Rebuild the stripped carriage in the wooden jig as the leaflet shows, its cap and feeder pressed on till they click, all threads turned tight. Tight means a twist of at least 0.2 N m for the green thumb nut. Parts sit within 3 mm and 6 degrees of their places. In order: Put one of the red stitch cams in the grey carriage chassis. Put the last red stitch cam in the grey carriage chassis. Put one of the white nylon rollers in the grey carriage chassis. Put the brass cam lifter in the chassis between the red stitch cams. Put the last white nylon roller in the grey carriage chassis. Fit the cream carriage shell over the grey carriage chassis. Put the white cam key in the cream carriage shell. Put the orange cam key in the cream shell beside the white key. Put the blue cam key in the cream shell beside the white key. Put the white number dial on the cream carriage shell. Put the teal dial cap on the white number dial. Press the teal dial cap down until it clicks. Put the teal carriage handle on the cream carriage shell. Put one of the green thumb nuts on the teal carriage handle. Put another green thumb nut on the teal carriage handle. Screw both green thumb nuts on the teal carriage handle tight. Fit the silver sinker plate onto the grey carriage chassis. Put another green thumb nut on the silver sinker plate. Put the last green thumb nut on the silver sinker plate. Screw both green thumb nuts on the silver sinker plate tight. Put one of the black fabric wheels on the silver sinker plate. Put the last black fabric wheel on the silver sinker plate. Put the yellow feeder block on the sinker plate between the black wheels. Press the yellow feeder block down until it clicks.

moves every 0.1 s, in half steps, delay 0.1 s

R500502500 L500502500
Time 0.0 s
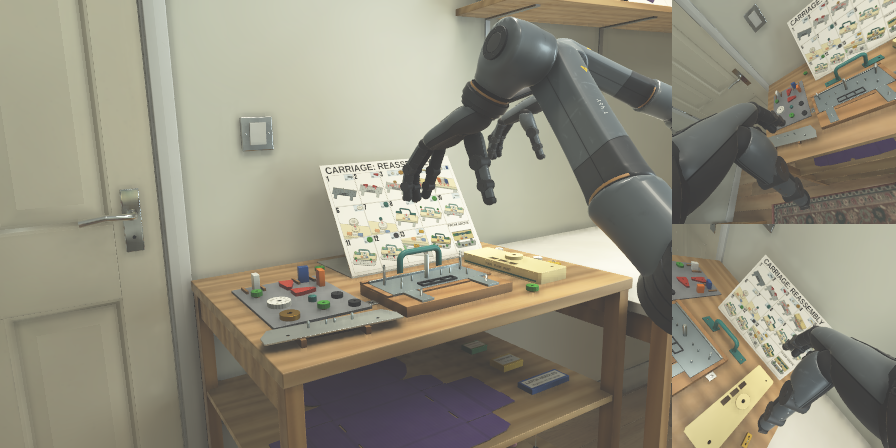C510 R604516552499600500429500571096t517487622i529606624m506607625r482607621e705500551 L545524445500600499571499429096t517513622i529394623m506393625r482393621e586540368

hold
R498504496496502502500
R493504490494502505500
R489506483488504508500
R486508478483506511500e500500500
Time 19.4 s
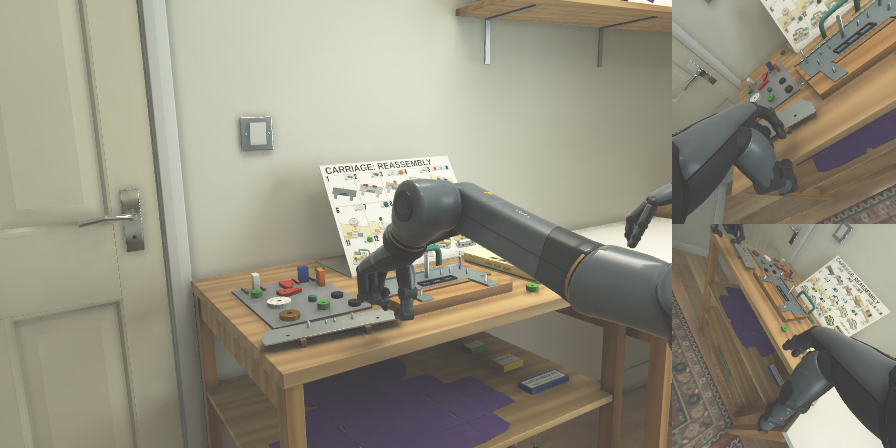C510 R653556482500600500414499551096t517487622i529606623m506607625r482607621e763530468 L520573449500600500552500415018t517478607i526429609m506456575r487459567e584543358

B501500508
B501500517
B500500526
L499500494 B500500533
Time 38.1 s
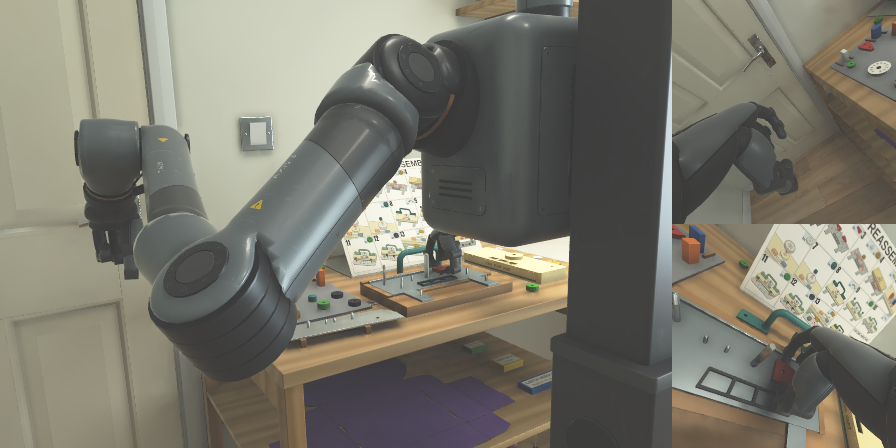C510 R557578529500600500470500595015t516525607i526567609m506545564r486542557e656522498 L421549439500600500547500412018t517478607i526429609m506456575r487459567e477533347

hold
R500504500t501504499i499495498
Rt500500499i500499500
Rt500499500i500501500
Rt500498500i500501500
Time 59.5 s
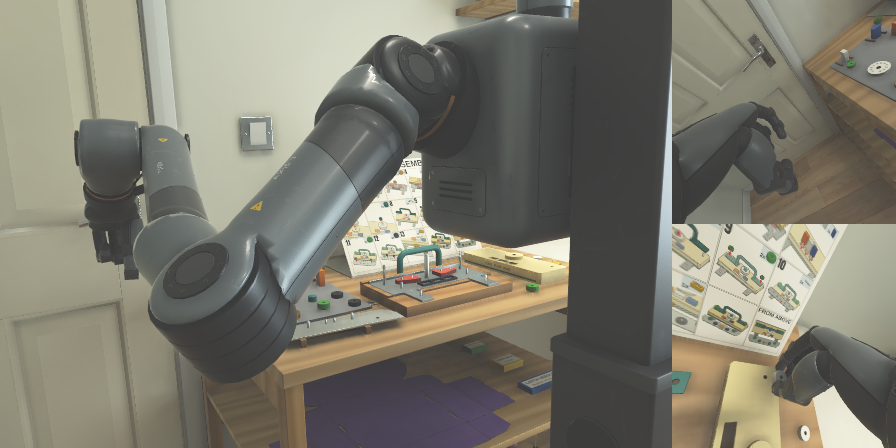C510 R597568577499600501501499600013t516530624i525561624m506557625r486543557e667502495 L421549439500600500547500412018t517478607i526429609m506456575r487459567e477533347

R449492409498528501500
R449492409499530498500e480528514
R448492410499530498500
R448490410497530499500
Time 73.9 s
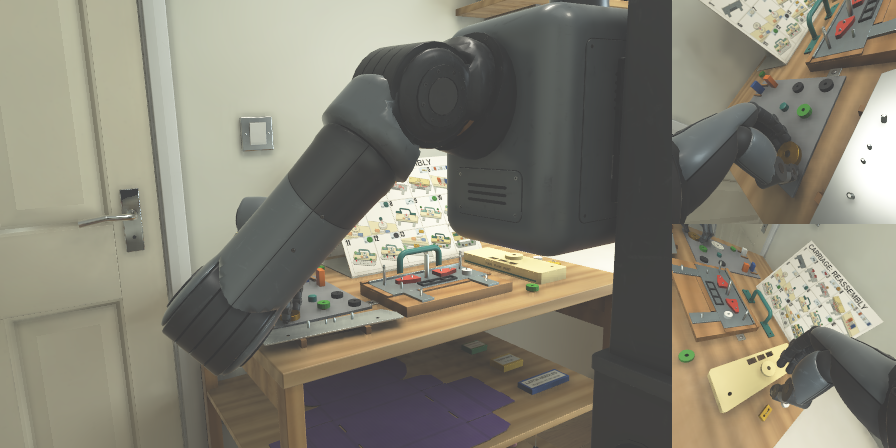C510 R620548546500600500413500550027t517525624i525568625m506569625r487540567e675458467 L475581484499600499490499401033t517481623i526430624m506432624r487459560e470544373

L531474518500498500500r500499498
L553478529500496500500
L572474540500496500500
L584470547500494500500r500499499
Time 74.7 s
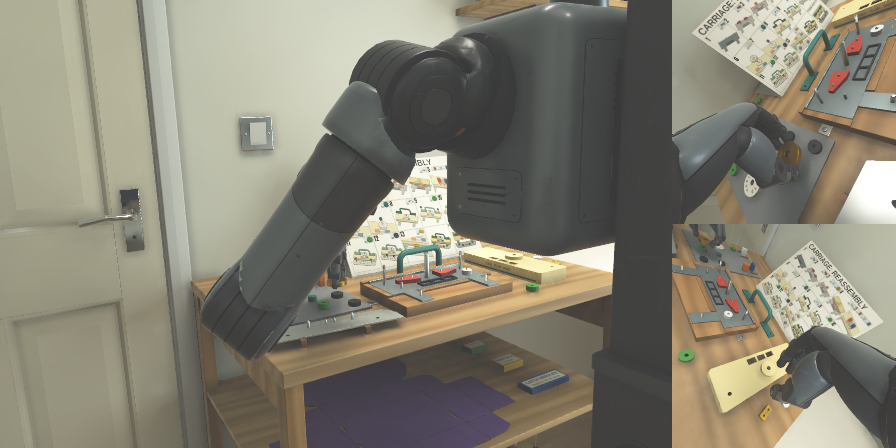C510 R619548546500600500413500550027t517525624i525568625m506569625r487540567e675458467 L500569498500600499496499400033t517481623i526430624m506432624r486458556e475549393

L592468550500494500500
L592468550502496499500
L592468550503496501500
L592466550501494502500
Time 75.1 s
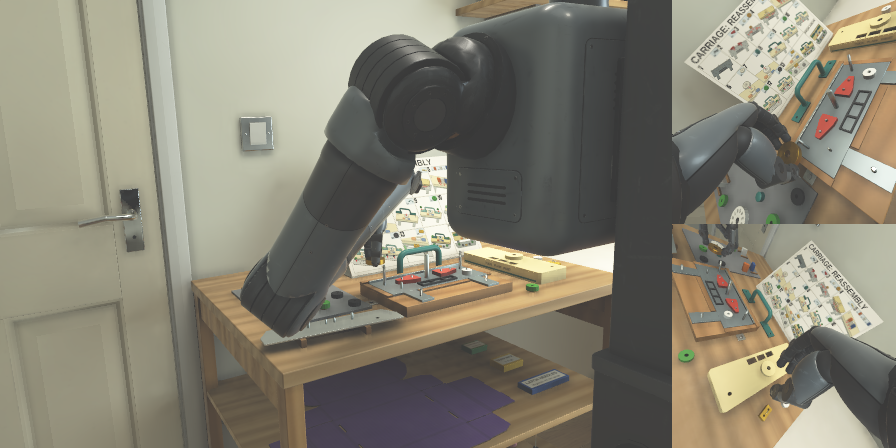C510 R619548546500600500413500550027t517525624i525568625m506569625r487540567e675458467 L517563508500600499500499400033t517481623i526430624m506432624r486458556e483550411

L592466550500494500500e547472588
L586480546502494499500e526460579
L576502540e508454565
L552522527502496499500e496460545
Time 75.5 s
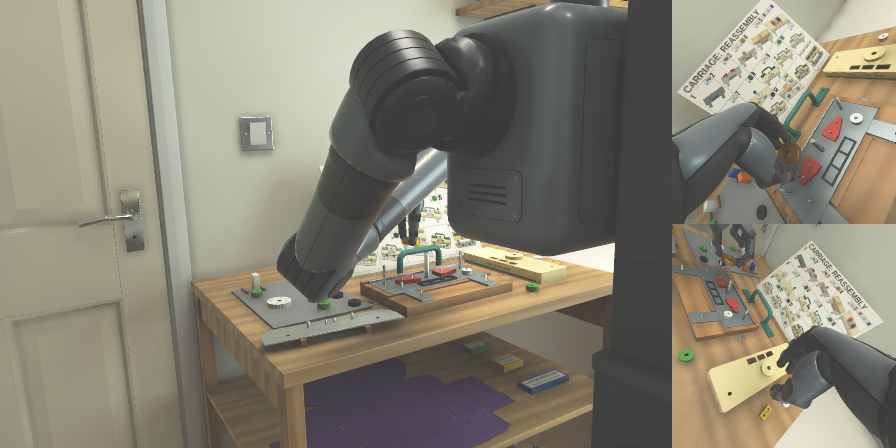C510 R620548546500600500413500550027t517525624i525568625m506569625r487540567e675458467 L537556519500600499504499400033t517481623i526430624m506432624r486458556e492544429

L522536513e484472522
L504534503e482484505
L497518499e489492501
hold
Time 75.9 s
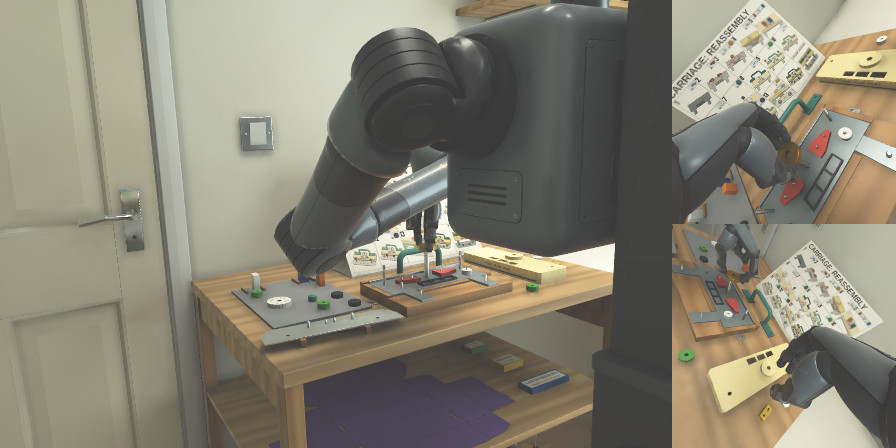C510 R620548546500600500413500550027t517525624i525568625m506569625r487540567e675458467 L547561524500600500507500400033t517481623i526430624m506432624r486458556e490538435

hold
L500502500
L499504498
L496506497
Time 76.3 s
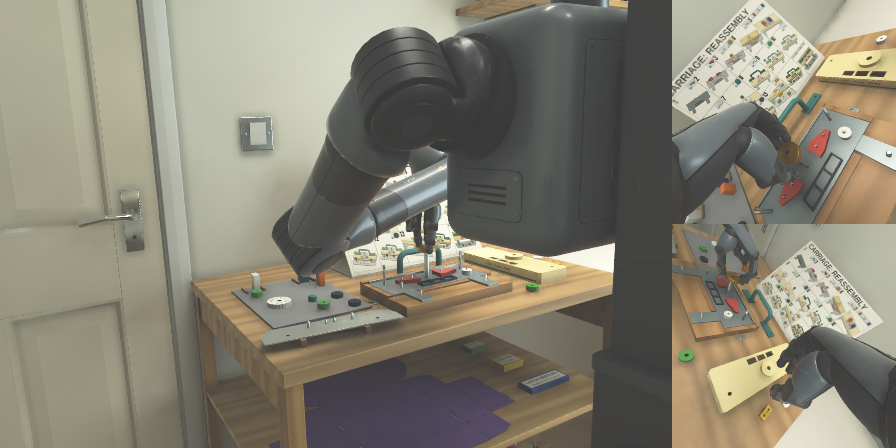C510 R620548546500600500413500550027t517525624i525568625m506569625r487540567e675458467 L547561524500600500507500400033t517481623i526430624m506432624r486458556e490538435

L497508495
L498508496
L500508500
L500508500
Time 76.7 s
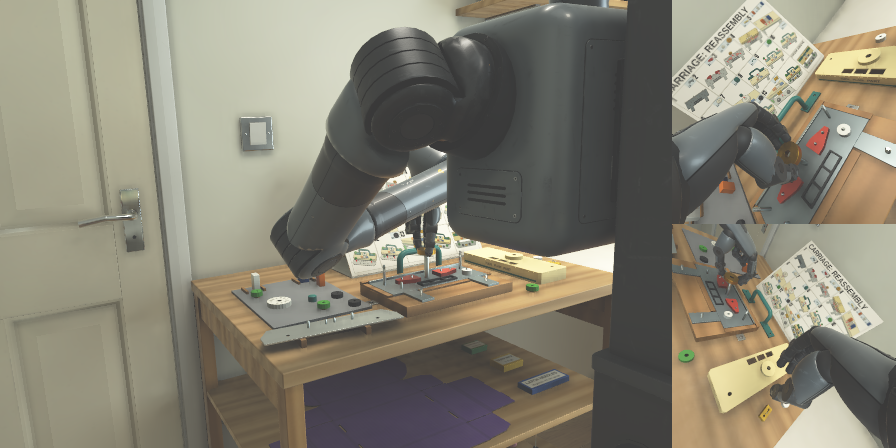C510 R619548546500600500413500550027t517525624i525568625m506569625r487540567e675458467 L546563523500600500507500400033t517481623i526430624m506432624r486458556e489539434

L500510500
L500510500
L500510500
L500510500
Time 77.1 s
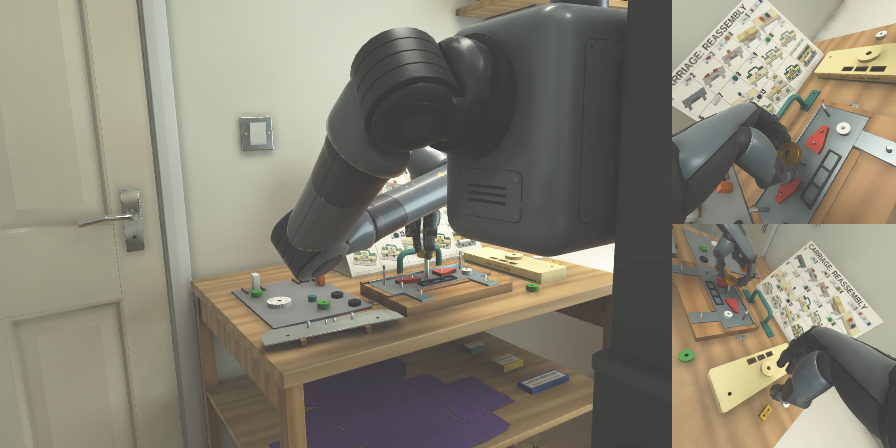C510 R619548546500600500413500550027t517525624i525568625m506569625r487540567e675458467 L546564524500600500507500400033t517481623i526430624m506432624r486458556e489539433

L500508500
hold
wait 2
L499504498
L499514498
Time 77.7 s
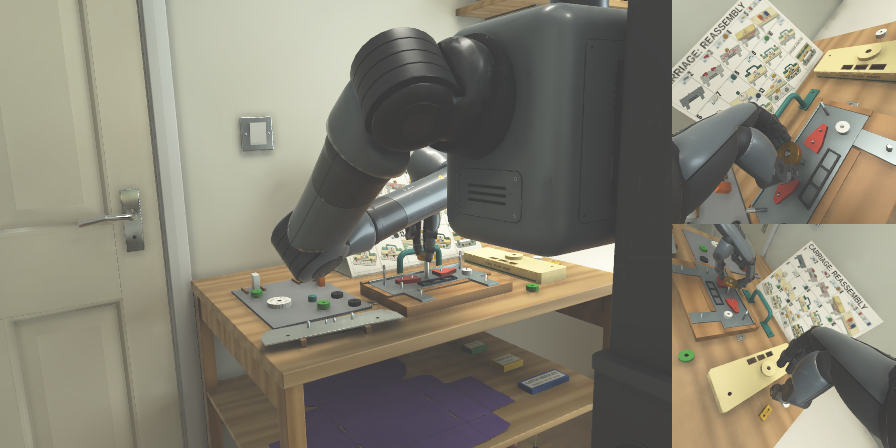C510 R619548546500600500413500550027t517525624i525568625m506569625r487540567e675458467 L546566524500600500507500400033t517481623i526430624m506432624r486458556e489540433

L500524500
L500528500
L500528500
L500528500
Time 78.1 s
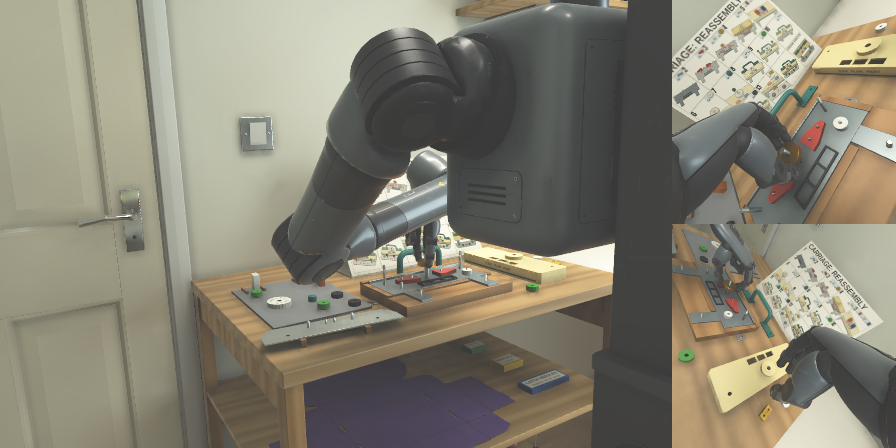C510 R619548546500600500413500550027t517525624i525568625m506569625r487540567e675458467 L546570524500600500507500400033t517481623i526430624m506432624r486458556e490541432

L499526498
L499516498
L500506500
L500502500
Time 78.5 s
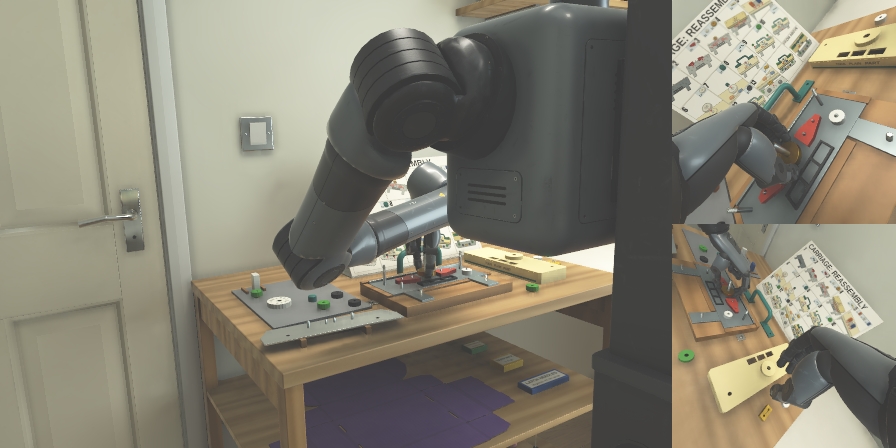C510 R620548546500600500413500550027t517525624i525568625m506569625r487540567e675458467 L546574523500600500507500400033t517481623i526430624m506432624r486458556e490542431

hold
Lt501493499i500504499
Lt500498500i500501500m500501500
L500502500t500501500i500499500m500499500
Lt500501500i500499500m500498500
Lt500502500i500498500m500498500
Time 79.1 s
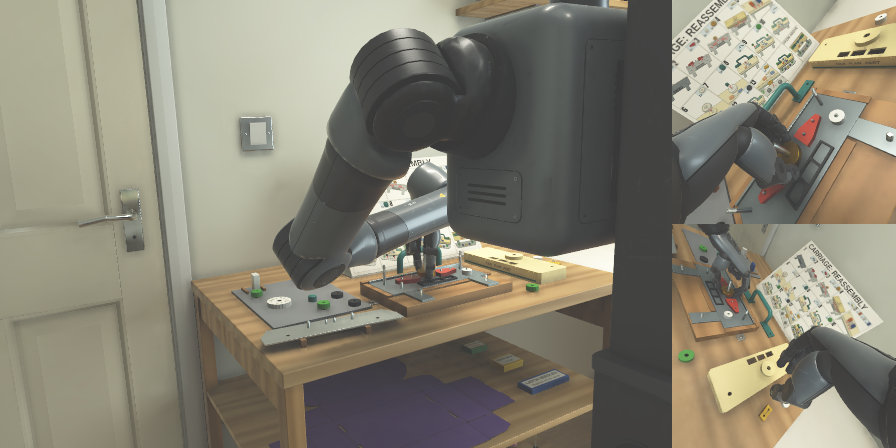C510 R619548546500600500413500550027t517525624i525568625m506569625r487540567e675458467 L546575524500600500507500400035t517482624i526430625m506431625r486458556e490542431

Lt500503500i500495500m500495500r500501502
Li501494500m500493500r500501505
Lt500501500m500494500r500501505
Lr500501506
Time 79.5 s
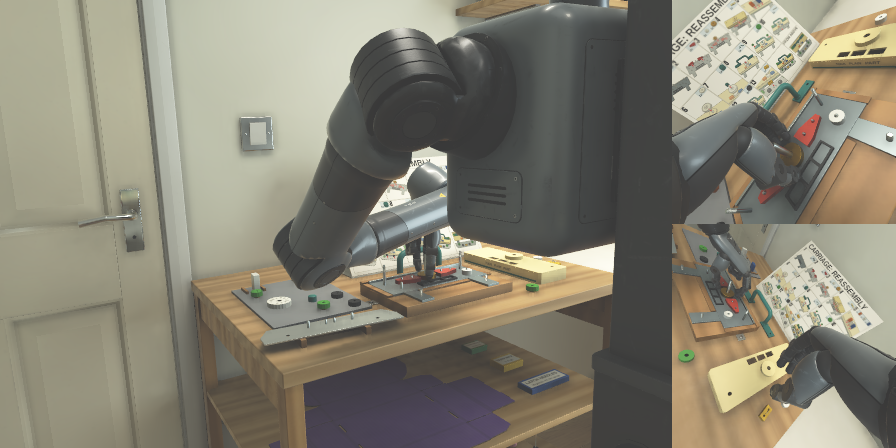C510 R620548546500600500413500550027t517525624i525568625m506569625r487540567e675458467 L546575524500600500507500400041t517484624i526426625m506427625r487458558e490542431

Li500499500r500501505
Lr500501504
hold
Lr500500501
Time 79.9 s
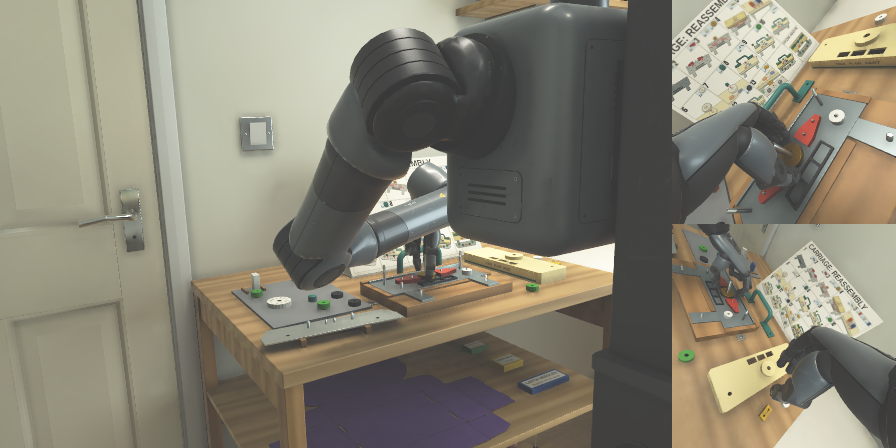C510 R619548546500600500413500550027t517525624i525568625m506569625r487540567e675458467 L546575524500600500507500400045t516484624i526423625m506423625r487460565e490542431

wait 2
R505522518t500498500i500503500m500502500 L500476500
R509544536500504500500 L497448499
R513560552500506500500m500502500 L488430495
R516568562500506500500 L475426486e474476506
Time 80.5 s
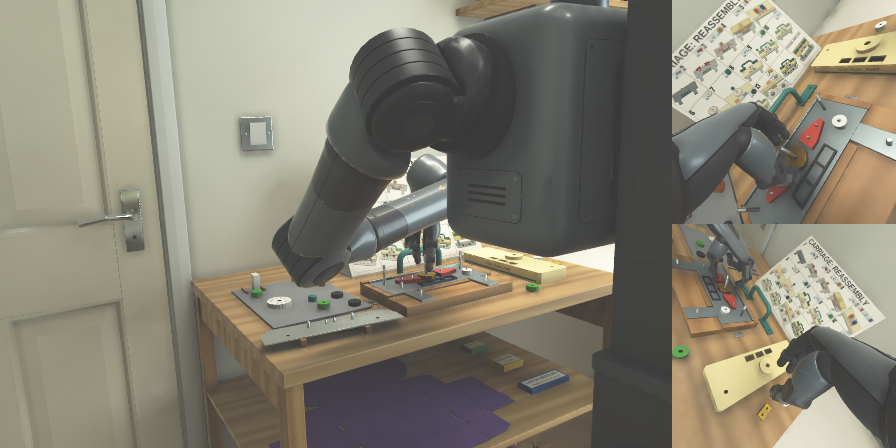C510 R620553550500600500414500551030t517524624i526571625m506570625r487540567e675462470 L546569523500600501507501400045t516484624i526423625m506423625r487460566e490541432

R516574566500506500500 L450444472500502500500
R515572564502506499500 L427470458498504501500
R513564556502506499500 L417492450497504499500
R511556548502506499500 L413500448499504498500
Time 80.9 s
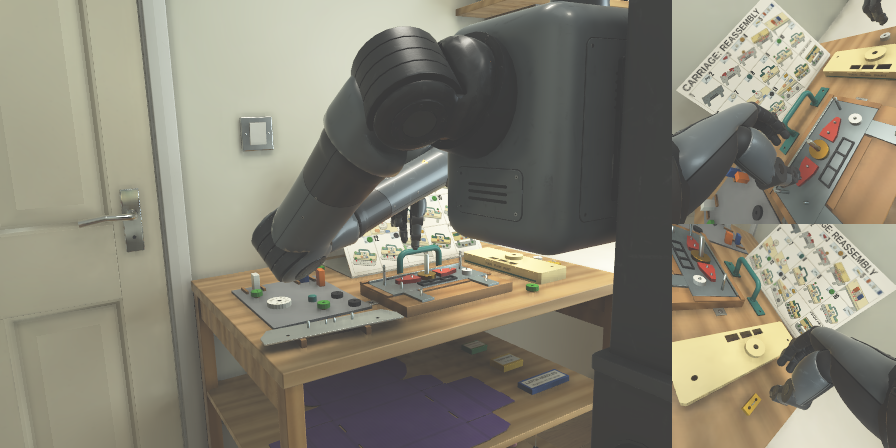C510 R624568564500600499416500555032t517523624i526571625m506571625r487540567e675479480 L536557518500600501505501400045t516484624i526423625m506422625r487460566e481539428

R508546534 L413502448499504498500
R505536520502502499500 L414502449498504501500
R502520508 L414502449498504501500
L414502449498504501500
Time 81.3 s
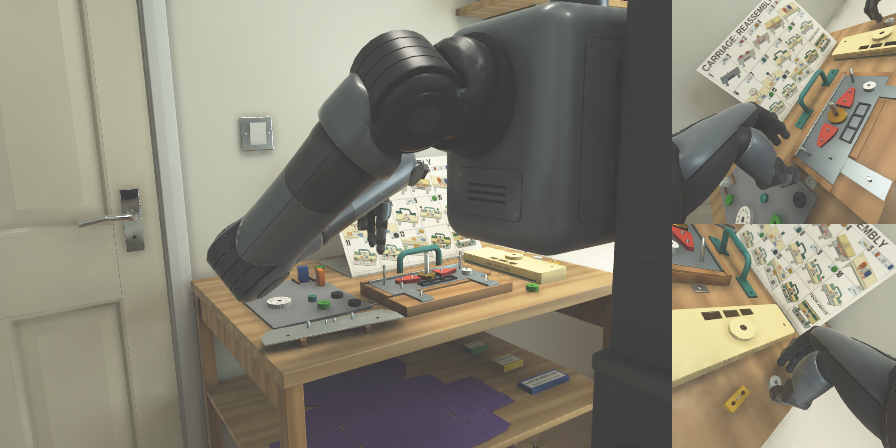C510 R626577571500600499418500557032t517523624i526571625m506571625r487540567e672490486 L520556508500600501503501400045t516484624i526423625m506422625r487460566e470540411

R500502500 L413502448499504498500
L413502448499504498500
L416502449498504501500
L417502452498504501500
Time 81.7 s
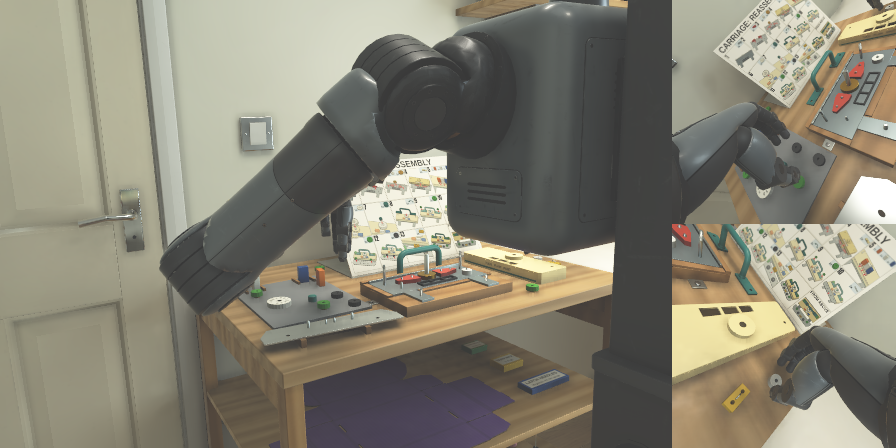C510 R626578572500600500418500557032t517523624i526571625m506571625r487540567e672490486 L501556497501600500499500400045t516484624i526423625m506422625r487460566e462536393

L426504457500504500500
L439502464
L465502480
L488502495
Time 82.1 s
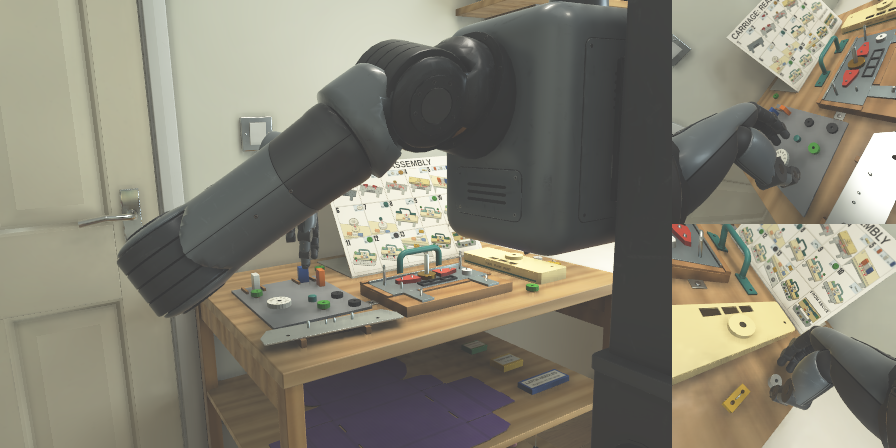C510 R626578572500600500418500557032t517523624i526571625m506571625r487540567e672490486 L483556486500600501496501400045t516484624i526423625m506422625r487460566e458531378

hold
hold
R501512502
R502524504500502500500
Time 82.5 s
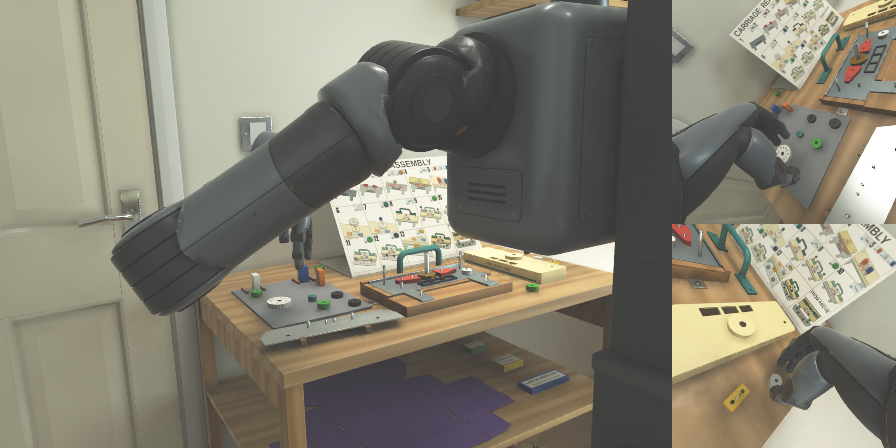C510 R626579572500600500418500557032t517523624i526571625m506571625r487540567e672490486 L482556485500600500496500400045t516484624i526423625m506422625r487460566e458530377

R502528504
R504522503
R500514500
hold
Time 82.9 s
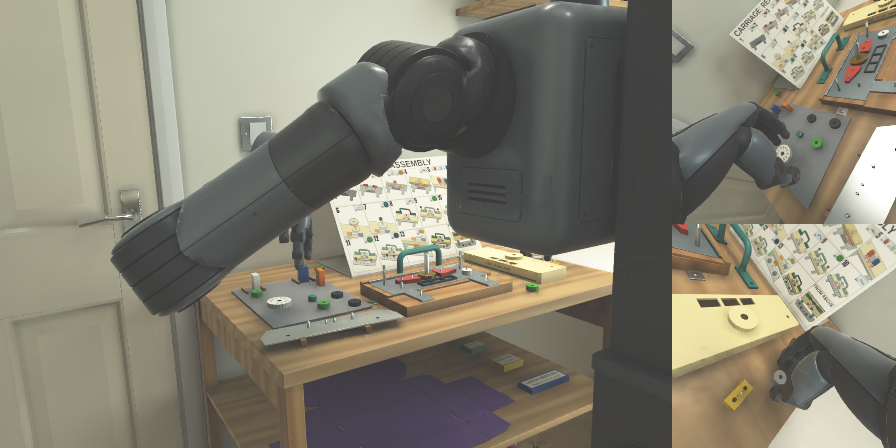C510 R626583572500600499418500558032t517523624i526571625m506571625r487540567e671493487 L482556485500600500496500400045t516484624i526423625m506422625r487460566e458530377

hold
Rt500499500
Rt500504500i500497500m500497500
Rt500506500i500495500m500495500
Ri499495500m500495500
Rt500507500i499494500m500495500
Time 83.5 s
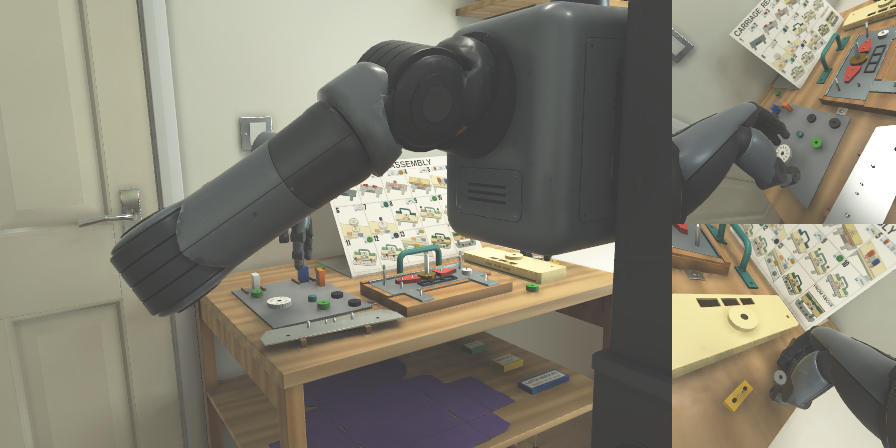C510 R626583573500600500418500558030t517523624i526570625m506569625r487540567e671493487 L482556485500600500496500400045t516484624i526423625m506422625r487460566e458530377

Rt500507499i499494500m500495500
Rt500508499i499494500m500495500
Rt500508499i499494500m500495500
Rt501501500i500499500m500495500
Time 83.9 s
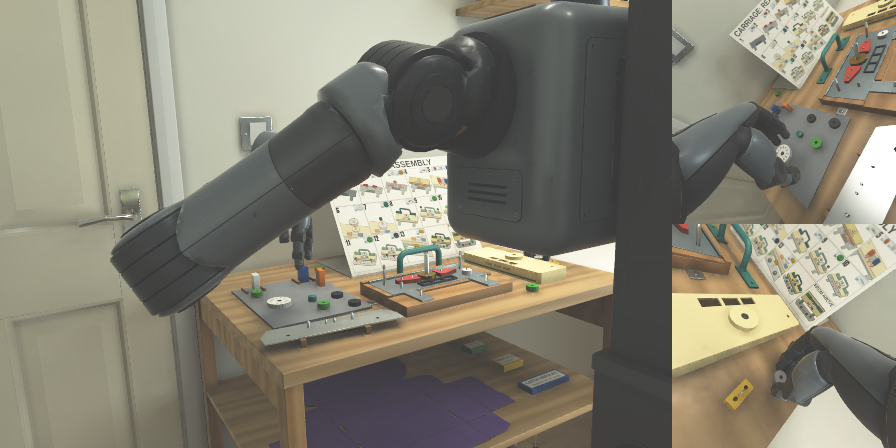C510 R626583572500600500418500558017t516529624i525562625m506562625r487540567e671493487 L482556485500600500496500400045t516484624i526423625m506422625r487460566e458530377

Rm500494500
Rm500494499
Rt501507499i500495499m500499499
R502508499t501512497i499493498m500499498r500500498
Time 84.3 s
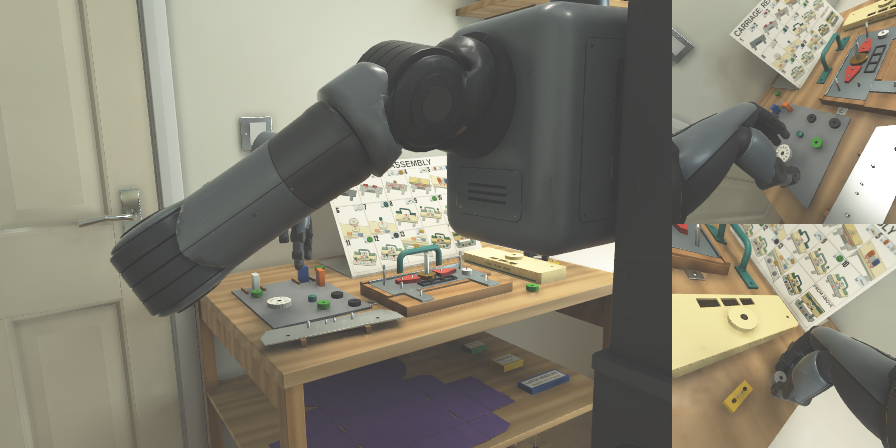C510 R626583573500600500418500558015t516528624i525561625m506557625r487540567e671494487 L482556485500600500496500400045t516484624i526423625m506422625r487460566e458530377

Rt501513497i499493498m500498498r500500497
Rm500496498r500500497
Rr500500497
Rr500500497
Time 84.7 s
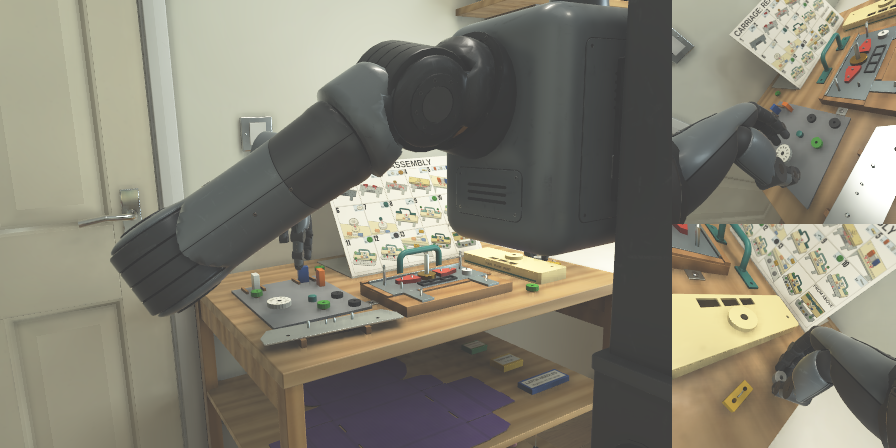C510 R626583573500600500418500558013t516529624i525560625m506558624r487540564e671494487 L482556485500600500496500400045t516484624i526423625m506422625r487460566e458530377

hold
R502506499r500500497
R502496499
R502480499
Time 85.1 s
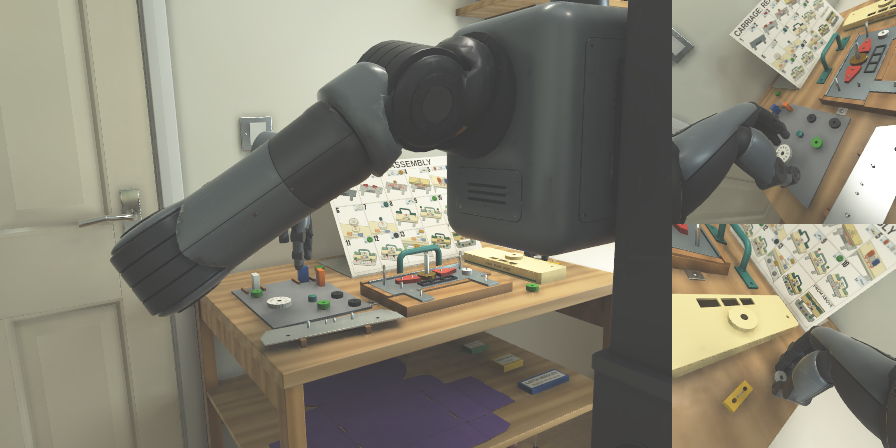C510 R626583573500600500418500558013t516530624i525560625m506558624r487540560e671493487 L482556485500600500496500400045t516484624i526423625m506422625r487460566e458530377

R498462501r500501498
R495450498
R483438488500492500500
R465434475500484500500i499493498r500501499
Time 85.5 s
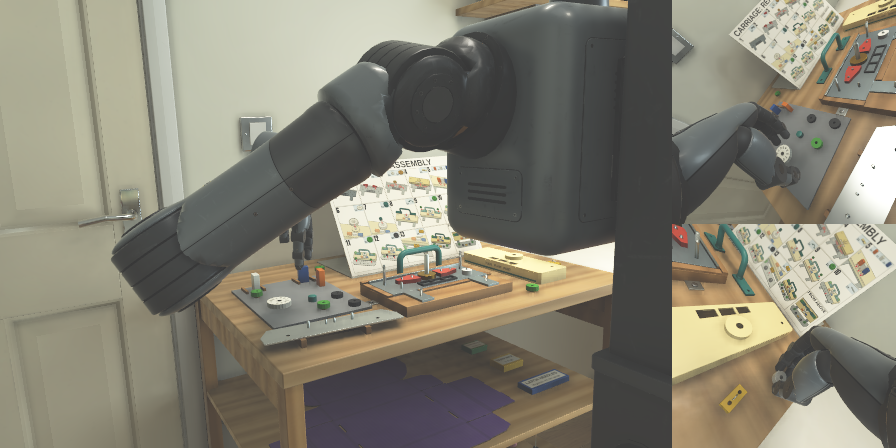C510 R626576572500600500418500558013t516530624i525560625m506558624r487541558e672489485 L482556485500600500496500400045t516484624i526423625m506422625r487460566e458530377

R444450461500474500500
R427472449498466501500
R419488442498464501500
R417492443498464501500
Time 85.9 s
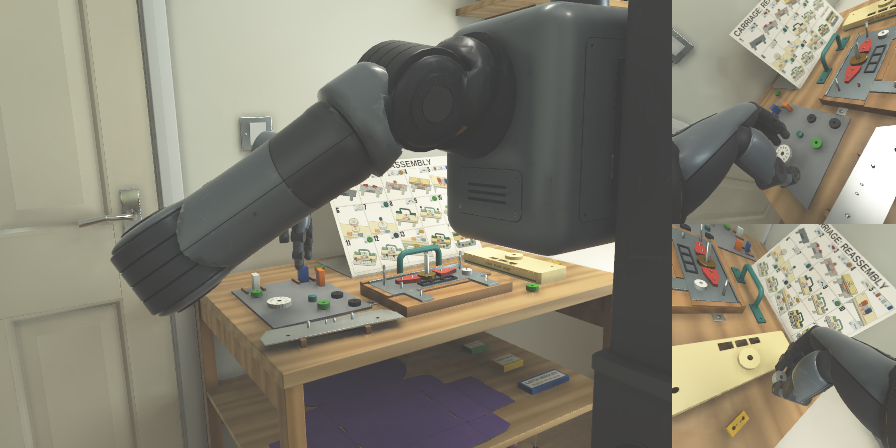C510 R617565566500600500411500545013t516530624i525561625m506558624r487542557e673483483 L482556485500600500496500400045t516484624i526423625m506422625r487460566e458530377

R419494442498462501500e490498512
R419494442500462500500e488500515
R419492442500462500500e489510514
R419494442498462501500
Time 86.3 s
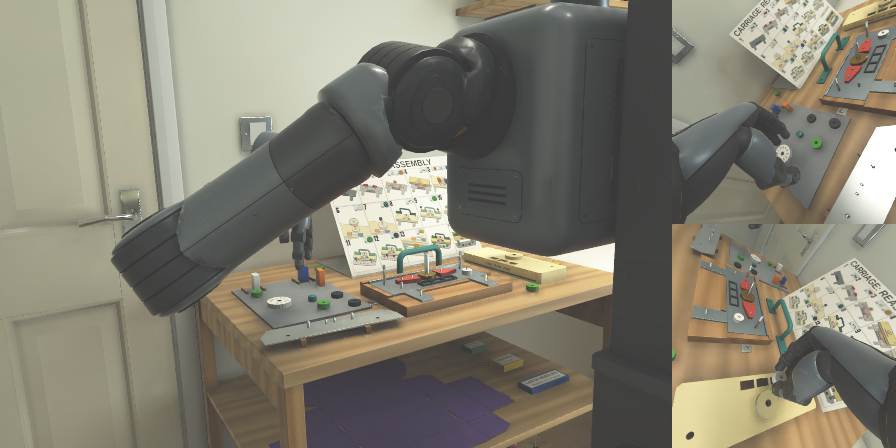C510 R597562552500600500401500515013t516530624i525561625m506558624r487542557e672483485 L482556485500600500496500400045t516484624i526423625m506422625r487460566e458530377

R419494442498464501500
R417494443500464500500
R417494443500462500500
R419494442498462501500
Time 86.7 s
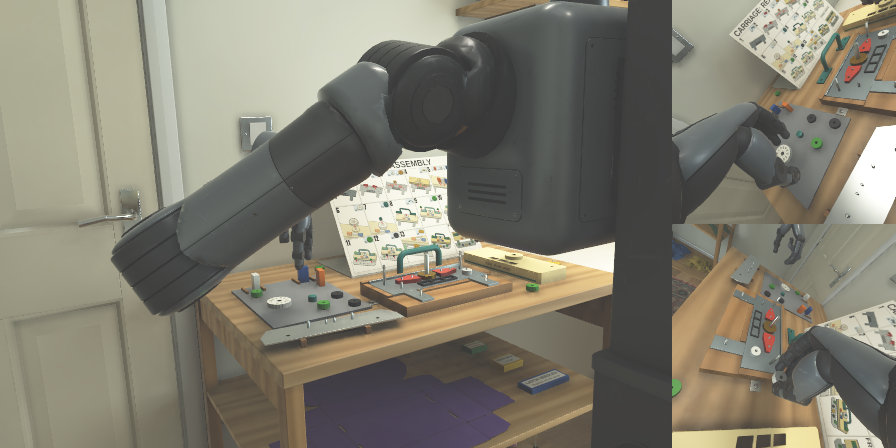C510 R579560539500600500401500487013t516530624i525561625m506558624r487542557e668489490 L482556485500600500496500400045t516484624i526423625m506422625r487460566e458530377

R419492442499464503500
R419494442501464502500e455526534
R419494442500462500500e447520538
R419494442500462500500 Le494492501
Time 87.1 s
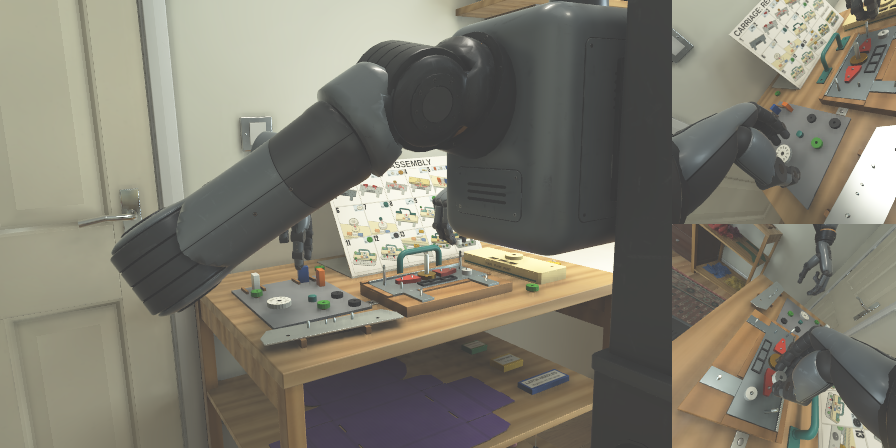C510 R562559527500600500408500460013t516530624i525561625m506558624r487542557e659496497 L482556485500600500496500400045t516484624i526423625m506422625r487460566e458530377

R419494442498464501500
R418494441498464501500
R419502442500464500500
R425516446500466500500
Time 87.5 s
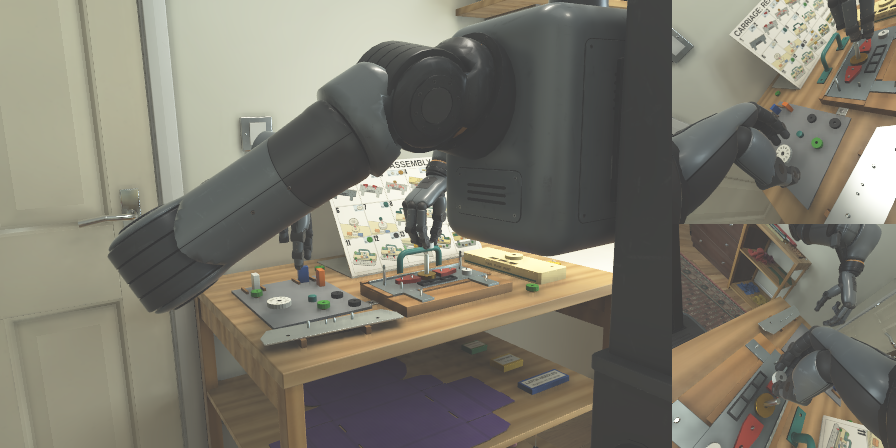C510 R544557514500600500423500436013t516530624i525561625m506558624r487542557e645502505 L482556485500600500496500400045t516484624i526423625m506422625r487460566e457529377

R443542459501474502500
R468562476501484502500
R488560490
R498546496
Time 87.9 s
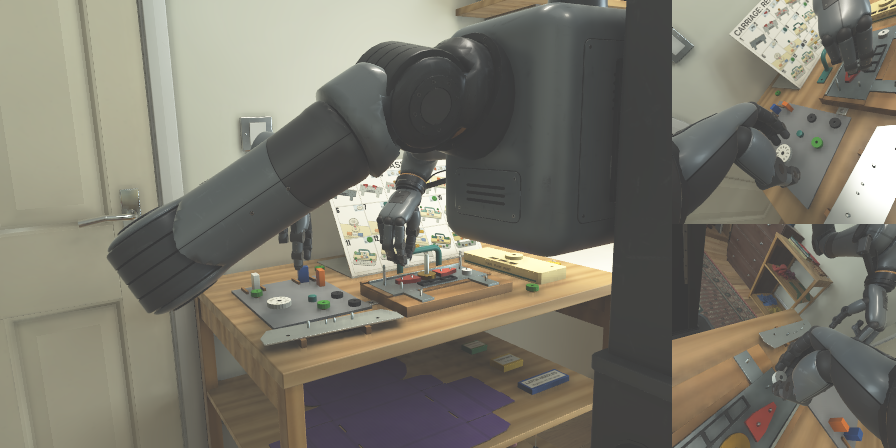C510 R532564505500600500437500422013t516530624i525561625m506558624r487542557e631510508 L481556485500600500496500400045t516484624i526423625m506422625r487460566e457529377

R500526500
R500512500500500500500
R500502500
hold
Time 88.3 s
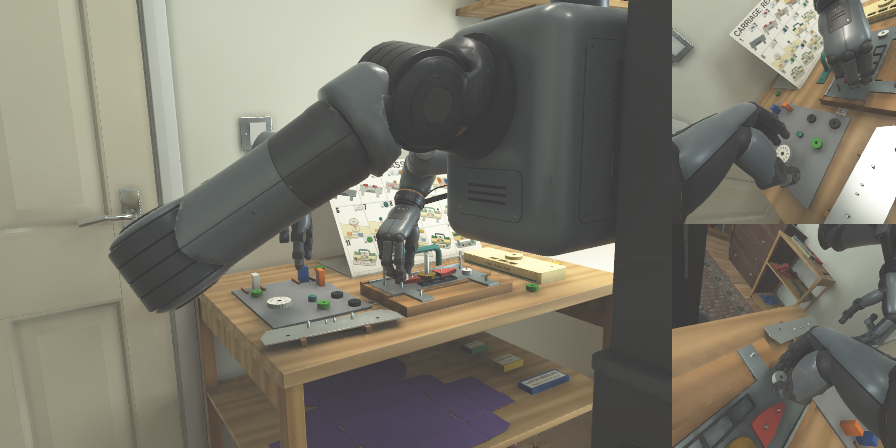C510 R531571505500600500438500422013t516530624i525561625m506558624r487542557e630512507 L482556485500600500496500400045t516484624i526423625m506422625r487460566e457529377

hold
hold
hold
hold
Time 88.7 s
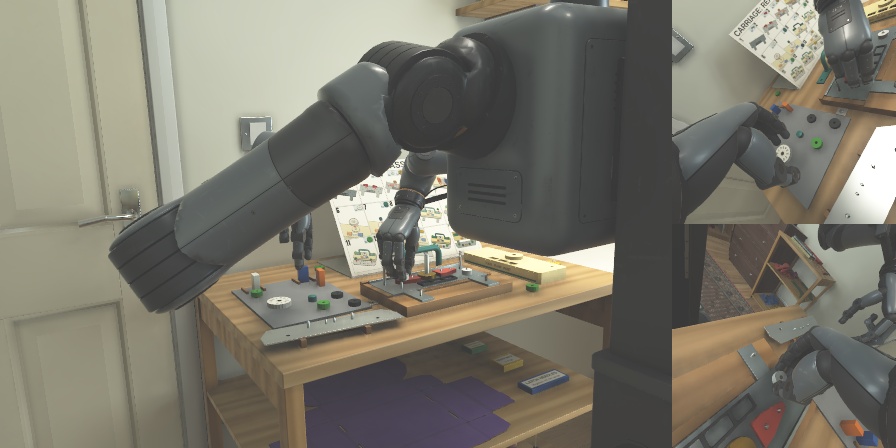C510 R531570505500600500438500422013t516530624i525561625m506558624r487542557e630512507 L482556485500600500496500400045t516484624i526423625m506422625r487460566e457529377

R502502499
hold
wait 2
R495506503
R490510503
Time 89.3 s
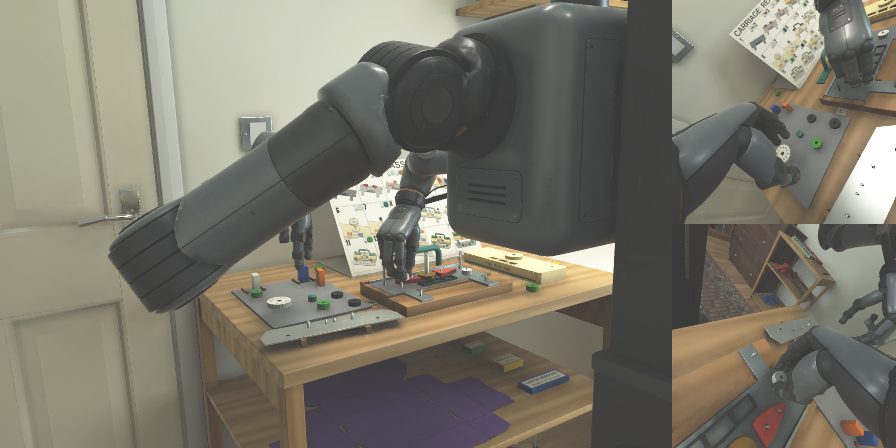C510 R532570505500600500438500422013t516530624i525561625m506558624r487542557e630512507 L482556485500600500496500400045t516484624i526423625m506422625r487460566e457529377

R490512503
R493510504498500501500
R496506502
hold
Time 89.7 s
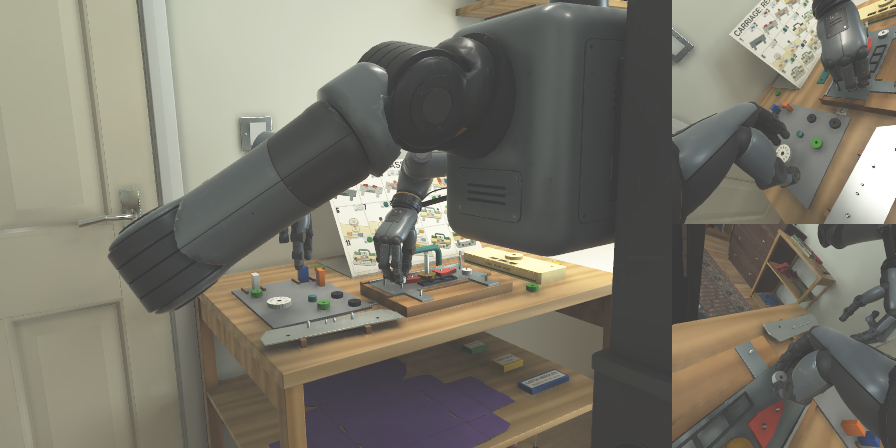C510 R530572506500600500438500422013t516530624i525561625m506558624r487542557e628514507 L482556485500600500496500400045t516484624i526423625m506422625r487460566e457529377

Ri499492498m500497499r500501499
hold
hold
R506504504499500503500
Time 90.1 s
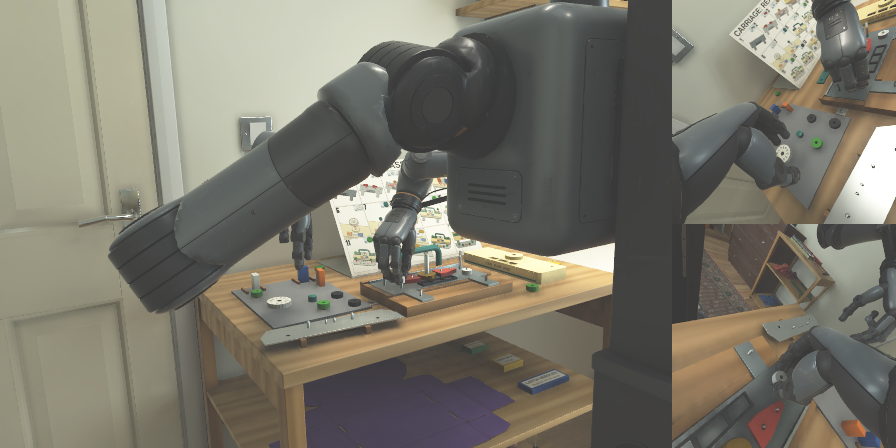C510 R530572506499600499438499422013t516530624i525560625m506558625r486543556e628514507 L482556485500600500496500400045t516484624i526423625m506422625r487460566e457529377

R513504507496500506500
R512506505
R505510502499500503500
R500516500
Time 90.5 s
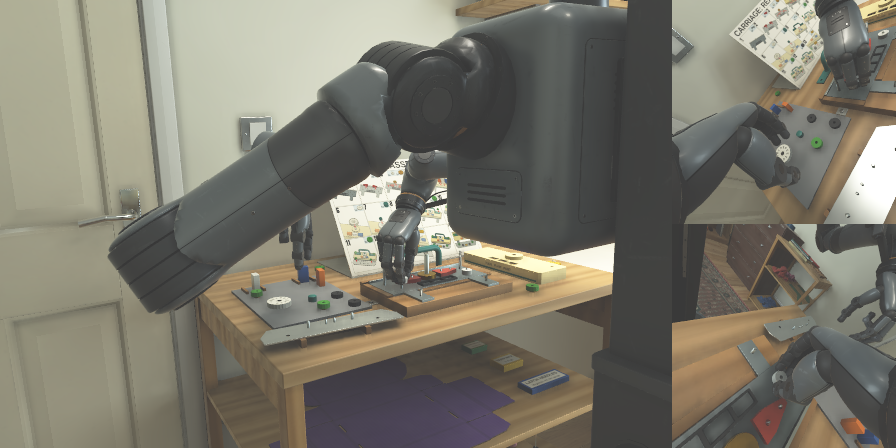C510 R531572506496600497438496422013t516530624i525561626m506558625r486543556e630514507 L482556485500600500496500400045t516484624i526423625m506422625r487460566e457529377

R501520502
R501514502
R503506501
hold
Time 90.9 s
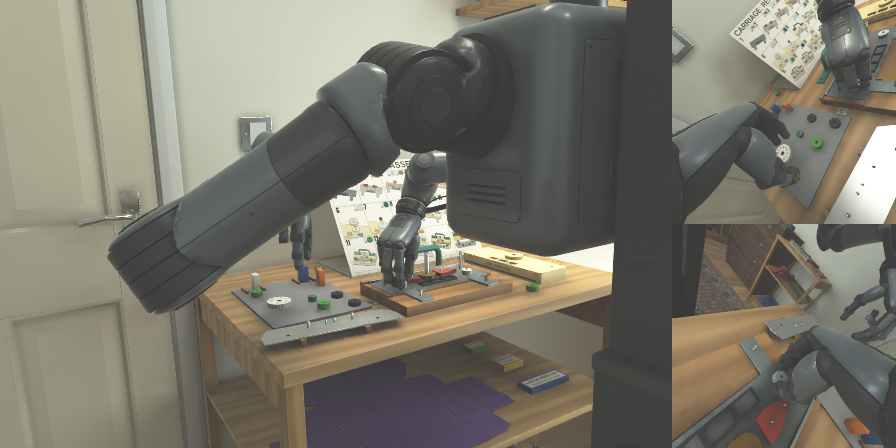C510 R531575506496600497438495422013t515530624i525561626m506558625r486543556e630515506 L481556485500600500496500400045t516484624i526423625m506422625r487460566e457529377

hold
Rt501505499i500496499m500498499
Rt501500500i500499500m500499500
Rt500499500i500501500m500501500
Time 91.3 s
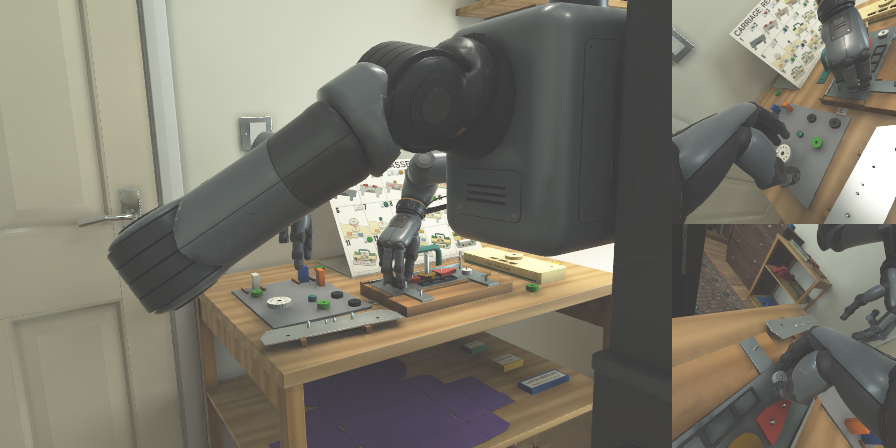C510 R531575506496600497438495422013t515530624i525561626m506559625r486543556e630515506 L481556485500600500496500400045t516484624i526423625m506422625r487460566e457529377

Rt500498500i500501500m500502500
Rt500498500i500502500
Rt500497500i500502500m500502500
Rt501494500i501508499m500509499r500498504
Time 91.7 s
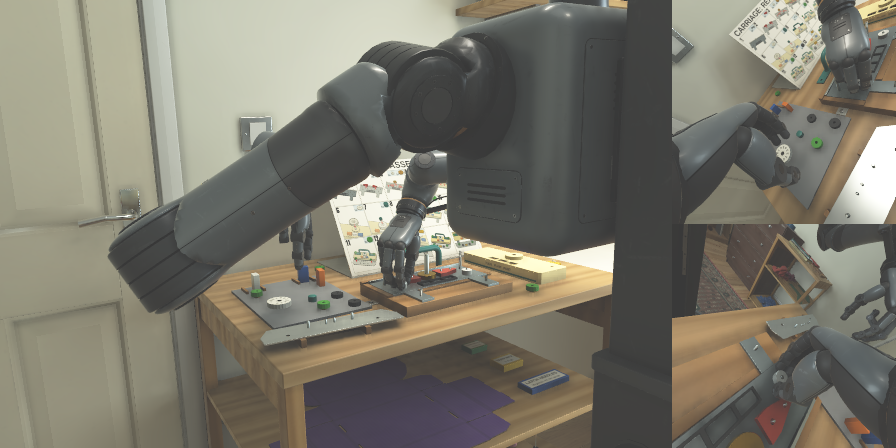C510 R531575506496600497438496422018t515528624i525563626m506562626r486543556e630515506 L482556485500600500496500400045t516484624i526423625m506422625r487460566e457529377

Rt501497500i501506499m500509499r500497506
Ri500504499m500506499r500498508
Ri500500499m500501500
Rt501501500m500499500r500500504
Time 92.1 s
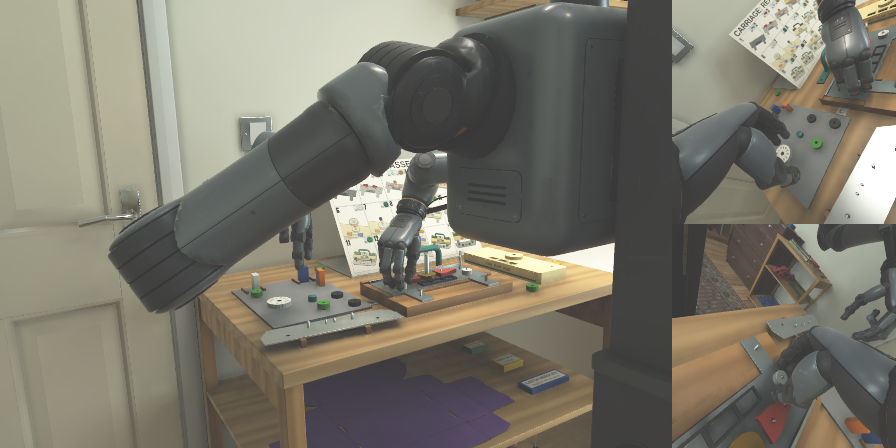C510 R531575506496600497438496422030t516524624i526570625m506570624r487540562e630515506 L482556485500600500496500400045t516484624i526423625m506422625r487460566e457529377

hold
Rm500499500
Rr500500501
hold
R500494500
R500480500e501482506
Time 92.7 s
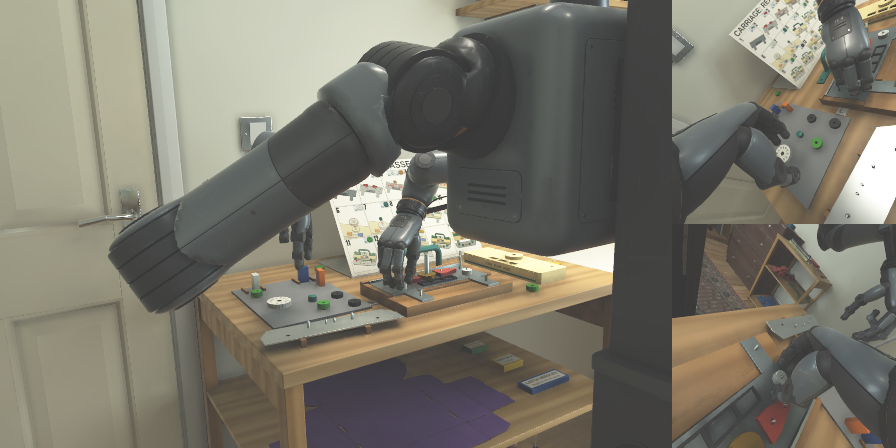C510 R531575506496600497438496422028t517525624i526569624m506569624r487540567e630515506 L482556485500600500496500400045t516484624i526423625m506422625r487460566e457529377

R500478500e504478507
R500490500
hold
hold
